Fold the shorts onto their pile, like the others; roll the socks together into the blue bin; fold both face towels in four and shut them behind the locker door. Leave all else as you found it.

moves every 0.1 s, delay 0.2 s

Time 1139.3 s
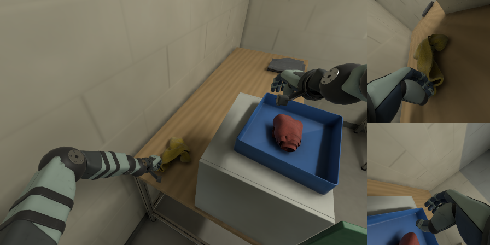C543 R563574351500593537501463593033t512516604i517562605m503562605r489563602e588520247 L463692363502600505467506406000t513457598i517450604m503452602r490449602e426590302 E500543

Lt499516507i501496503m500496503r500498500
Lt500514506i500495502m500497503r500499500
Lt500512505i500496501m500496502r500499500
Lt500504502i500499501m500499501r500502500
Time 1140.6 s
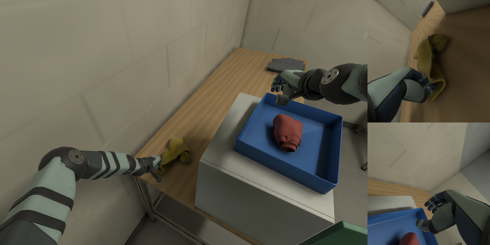C543 R563574351500593537501463593033t512516604i517562605m503562605r489563602e588520247 L463692363502600505467506406000t511455599i518456603m503455603r490456602e426590302 E500543

Lt501506505i499500502m501502502r500505500
Lt501502503i500502501m500504501
Lt501500502i500504500m500505500
Lt501499501i500505499m500505500
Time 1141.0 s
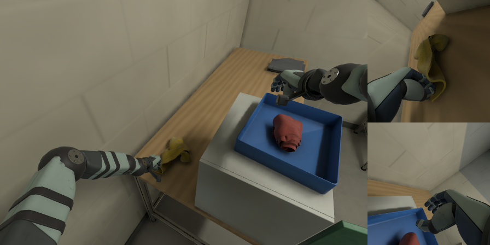C543 R563574352500593537501463593033t512516604i517562605m503562605r489563602e588520247 L463692363502600506467506406000t511460604i518456605m503457606r490461602e426590302 E500543

Li500506498
Lt502489497i499506498m500504498
L498502496t504475488i498514494m501508495
L498498496t507463477i496521488m501512492e495502499
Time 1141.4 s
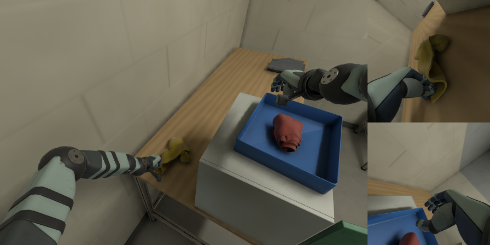C543 R563574352500593537501463593033t512516604i517562605m503562605r489563602e588520247 L463692364502600506467506406000t511461605i519457606m503459606r490461602e426590302 E500543

L498493498500500500500t508463476i498523487m502513492e494498499
L499488498501500499500e495490499
L500482499502500499500i498520489e495487500
L500480499t508467477
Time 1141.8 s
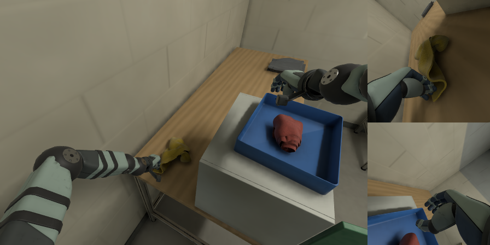C543 R563574351500593537501463593033t512516604i517562605m503562605r489563602e589520247 L463690362502600505467505406000t511456603i518460604m503458606r490461602e425589301 E500543

L500482498501500500500t508468478
L500484499t501507503i500500501m501499500r500497500
L499488499501500499500t502511503
L499491499r500497500
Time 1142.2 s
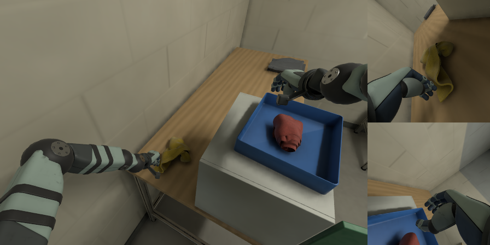C543 R563574351500593537501463593033t512516604i517562605m503562605r489563602e588520247 L463682362502600507467507406000t511452602i518458605m503460605r490461602e422583301 E500543

Lt500509501i500501500
L500498499t500500498i500505498m500502498
Lt500501499i500504499m500501499
Lt499502499i500502499
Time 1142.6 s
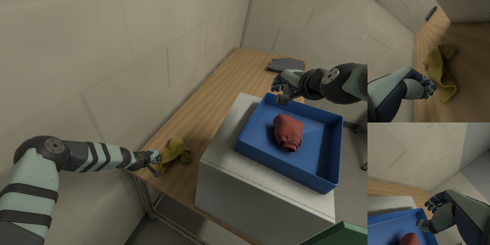C543 R563574351500593537501463593033t512516604i517562605m503562605r489563602e589520247 L463679362503600508467508406000t512456602i519457606m503459606r490458602e421580301 E500543

Lt499504500
Lt499505501i500499500m500499500
Lt499503500i501499500m500499500
L499499499500498500500t498503501i501498501r500499500
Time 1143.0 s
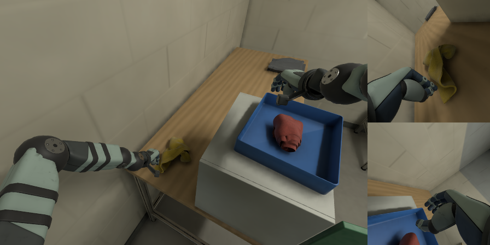C543 R563574351500593537501463593033t512516604i517562605m503562605r489563602e588520247 L463679362503600508467508406000t512458601i519460605m503460605r490458602e421580301 E500543

L498499498500496500500t498507501i501495502m499497501r500497500
L496499497499492500500t497511501i502493502m499494501r500495500
L495499497499488500500t497514501i502491502m499491501r500493500
L495499497499485500500t497511502i501493502m500494501r500497500
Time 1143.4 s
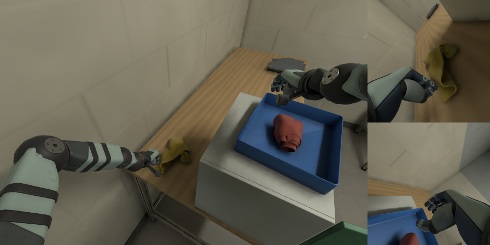C543 R563574351500593537501463593033t512516604i517562605m503562605r489563602e588520247 L463679362503600508471508405000t512459600i520458605m503459605r490457602e421580301 E500543

L495500497498483500500t500508501i500492501m501494500r500495500
L494500497498482500500t501504501i500492501r500497500
L495499498498481500500t502506501i499491501m501494500r500494500
L496499498498481500500t501502501i499496499m500497500r500497500
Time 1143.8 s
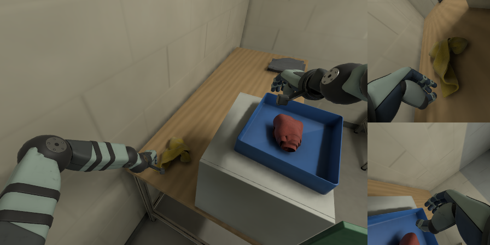C543 R563574351500593537501463593033t512516604i517562605m503562605r489563602e589520247 L460679361501600505494506400008t509472602i521451607m503451605r490451602e422580301 E500543

L496500498498482500500t501505501i499492500m500495500r500495500
L497499498498482500500t501501501i499498498m500498500r500498500
L498499499498482500500t501504501i499495499m500496500r500496500
L499501499498482500500t501501501i499499499m500498500r500498500
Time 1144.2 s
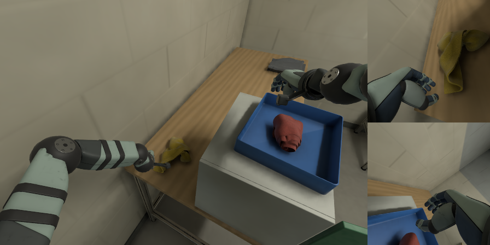C543 R563574351500593537501463593033t512516604i517562605m503562605r489563602e588520247 L458679361500600503522503402018t511476603i519445607m503446605r490446602e426582302 E500543

L499503499499482500500t501504501i499496499m500495500r500495500
L499509499499483500500t501502501i499498499m500498500r500498500
L500515501500485500500t501505500i499495499m500495500r500495500
L501518501500486500500t501502500i500498500m500499500r500499500
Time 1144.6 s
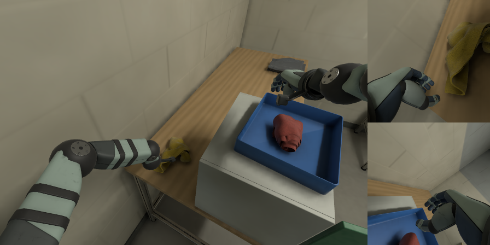C543 R563574351500593537501463593033t512516604i517562605m503562605r489563602e588520247 L458680361500600500547500412024t512479604i518442606m503442605r490442602e434586303 E500543

L502516501500488500500t500503500i500496500m500497500r500496500
L502511503501492500500t500502500i500498500r500498500
L503506505
L504503505500499500500
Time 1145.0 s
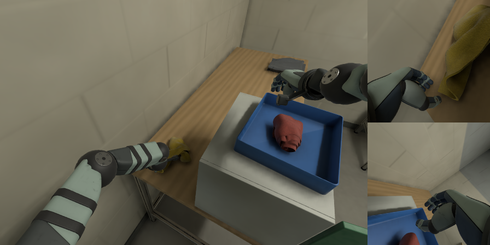C543 R563574351500593537501463593033t512516604i517562605m503562605r489563602e588520247 L459688361500600499564500423031t513482605i518439605m503439605r489438602e443595302 E500543

L505503505
L504503504
L502503503
L501504501
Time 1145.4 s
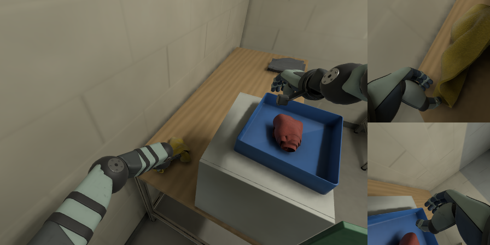C543 R563574351500593537501463593033t512516604i517562605m503562605r489563602e588520247 L461690364500600500565500424033t512484604i518438605m503438605r489437602e450599301 E500543

L500504499
L500503499
L500502499
L499502498
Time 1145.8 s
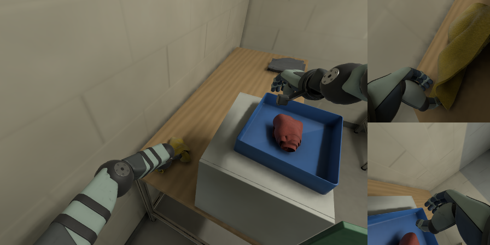C543 R563574351500593537501463593033t512516604i517562605m503562605r489563602e588520247 L462692365499600500565500424033t512484604i518438605m503438605r489437602e453601300 E500543

L499502498
Lt502501500
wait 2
L499503498t503501501
hold
L499503498t503500501
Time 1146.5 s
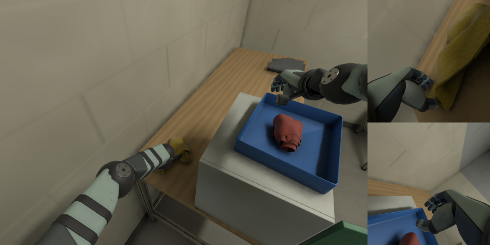C543 R563574351500593537501463593033t512516604i517562605m503562605r489563602e588520247 L462692366500600500565500424034t511484604i518438605m503438605r489437602e454602300 E500543

L499504498
Lt504500501
hold
Lt504500500
hold
Lt503498500i500501500m500501500r500502500
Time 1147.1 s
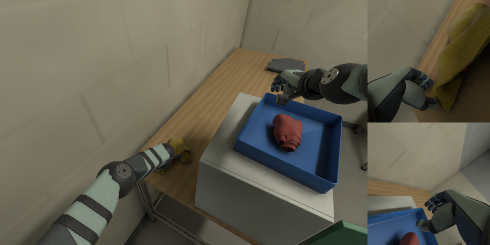C543 R563574352500593537501463593033t512516604i517562605m503562605r489563602e588520248 L462692366500600499565500424034t511484605i518438605m503438605r489437602e454602300 E500543

L501504496t502495500i500502500m500502500r500505500
L502504495t502487498i500506499m500504499r500506500
L501504495501500501500t501498500i500502500m500503500r500502500
L500504496t502493499i500504500r500502500
L499504497t503480494i500511497m501506498r500504500
L500504496501500500500t505467486i499519494m501511496
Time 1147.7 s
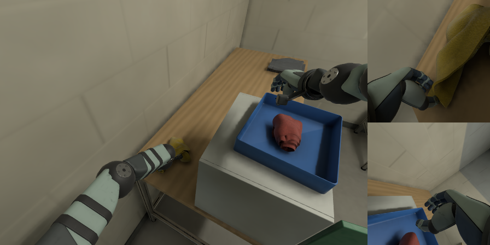C543 R563574352500593537501463593033t512516604i517562605m503562605r489563602e588520248 L463692365500600500565500424025t511478604i518442605m503441605r489442602e454602300 E500543

Lt505468484i499519493m501512496r500504500
L499501497501500501500t504479488m500509497r500504500
L500501496t504479488i500516494r500504500
L500501496t504478488m500506498r500504500
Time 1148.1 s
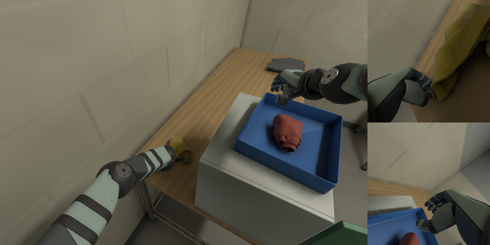C543 R563574352500593537501463593033t512516604i517562605m503562605r489563602e588520247 L463693364499600501565501424001t513463600i517449603m504450602r490446602e453602300 E500543

L500501496i500518493m500507498r500503500
L501501496500500500500t504478487i500519493r500503500
L501501495t504477486i500520492m500508497r500503500
L501502495500500500500i500521492
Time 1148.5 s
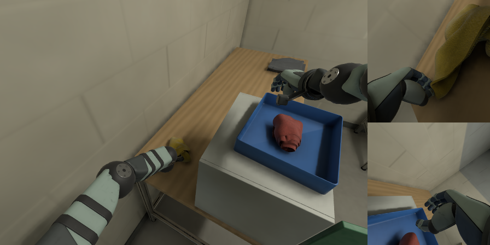C543 R563574351500593537501463593033t512516604i517562605m503562605r489563602e588520247 L464693364498600502565502424000t513462600i516448604m504451603r489450602e454602300 E500543

Lt504477486m500509497r500502500
L499501497500500500500t504478488i494514494r500502500
Lt504478487i494515493r500502500
Lt505476485i494517492m501510496r500502500
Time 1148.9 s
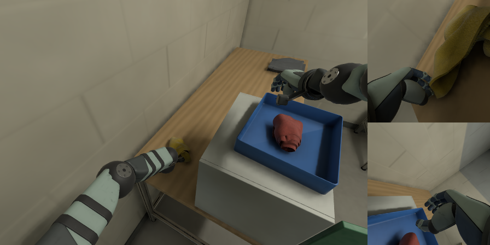C543 R563574351500593537501463593033t512516604i517562605m503562605r489563602e588520247 L464693363498600502565503424000t513461600i522453604m503452604r489454602e454602300 E500543

L499502498t504476485m502511496r500502500
Li494518492
Lt506476485i497519491
Li497520490r500501500
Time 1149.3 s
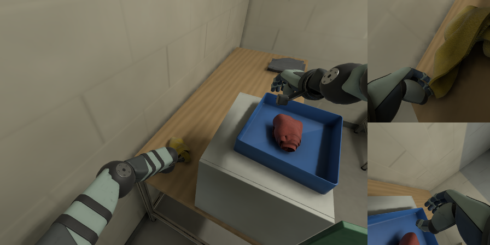C543 R563574351500593537501463593033t512516604i517562605m503562605r489563602e588520247 L464693363498600503565503424000t512460600i520453604m502453604r489456603e454602300 E500543

Lt506475484m500511495
hold
hold
L498499497500501500500r500501500
L497495497i498521490
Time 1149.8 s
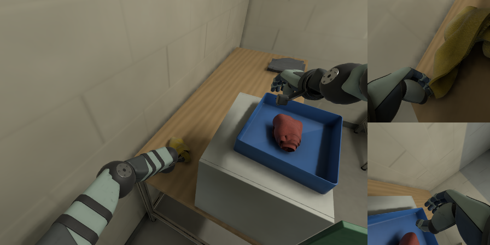C543 R563574351500593537501463593033t512516604i517562605m503562605r489563602e588520247 L464692363498600503565503424000t511460600i519452605m502453605r489457603e454602300 E500543

L497490498500501501500m502512495
L498484499501501501500
L498481499501502500500
L498480499501502500500t507474483i498522489r500501500
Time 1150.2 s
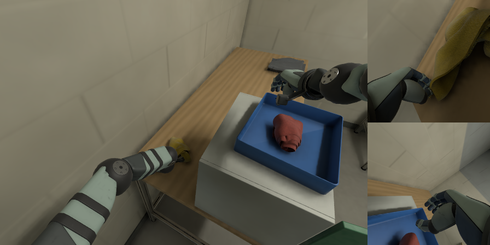C543 R563574351500593537501463593033t512516604i517562605m503562605r489563602e588520247 L464690363497600502564504423000t510460601i518452605m502453605r489458603e452599300 E500543

L499479499501503501500e490488503
L499480499502503502500i498522489m503512494
L500480500502504501500
L501480499502505501500
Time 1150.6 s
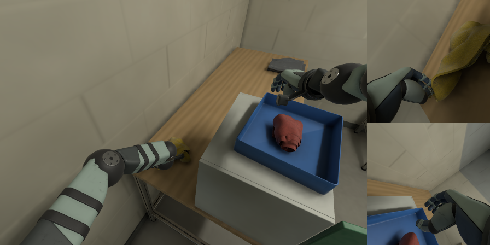C543 R563574351500593537501463593033t512516604i517562605m503562605r489563602e588520247 L464682363496600504561506421000t511460601i519453605m501453605r489459603e447593303 E500543

L501479500503505502500
L501480501503504502500
L502482501502504501500
L502484500501504501500
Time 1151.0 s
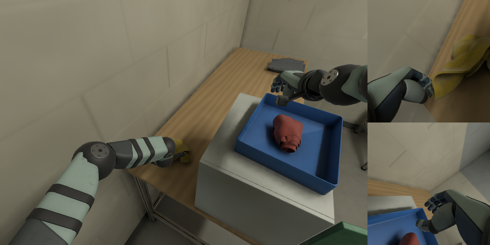C543 R563574351500593537501463593033t512516604i517562605m503562605r489563602e588520247 L464674364494599508556510417000t512459601i519453605m504453606r489459603e444587304 E500543

L501487500501503501500
L501490500
L500494500501501500500
L500498499
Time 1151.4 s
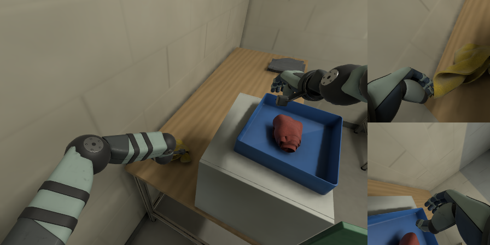C543 R563574351500593537501463593033t512516604i517562605m503562605r489563602e588520247 L465667364493599511551513415000t512459601i519453605m504453606r489459603e442582304 E500543

hold
hold
hold
hold
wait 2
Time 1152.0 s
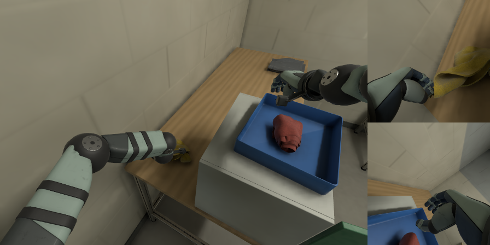C543 R563574351500593537501463593033t512516604i517562605m503562605r489563602e588520247 L466666365493599512550514415000t512459601i519453605m504453606r489459603e442581304 E500543

L500494500501501500500
L502487502501502501500
L505480504502503501500
L507475506503504501500
L507471507503505501500
L508468507503506501500
